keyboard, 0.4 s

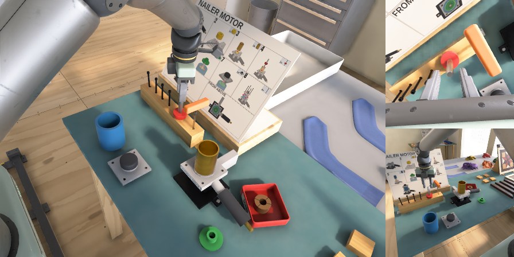R 13 508 651, 0 100 0, 15 0 -99, 34. Camera 1474, 7 71 70, 100 -9 0

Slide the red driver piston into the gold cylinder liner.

> f15 s1
